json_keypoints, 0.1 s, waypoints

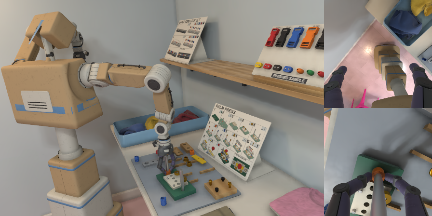R 102 -532 814, 0 0 -100, 92 -40 0, 22, tips 0 -19 146, 0 20 146. L 377 159 1252, 0 0 -100, 0 -100 0, 126, tips 0 75 146, 0 -74 147. Base. Camera -887 -1043 1497, 85 43 -30, 42 -90 -10
{"right": {"points": [101.7, -532.2, 933.8, 82.3, -523.5, 813.8, 120.9, -540.4, 813.8], "thumb": [0.0, -19.1, 145.7], "index": [0.0, 19.7, 146.2]}, "left": {"points": [377.1, 159.0, 1372.1, 376.9, 86.1, 1252.0, 376.9, 232.2, 1252.2], "thumb": [0.0, 74.6, 146.0], "index": [0.0, -74.0, 146.6]}, "base": [0.0, 0.0, 0.000]}

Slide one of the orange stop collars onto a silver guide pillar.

{"right": {"points": [101.9, -532.3, 934.0, 79.3, -522.2, 814.1, 124.3, -541.6, 814.0], "thumb": [0.0, -23.9, 145.9], "index": [0.0, 24.2, 146.5]}, "left": {"points": [376.8, 158.6, 1372.4, 376.7, 85.6, 1252.4, 376.6, 231.7, 1252.4]}}
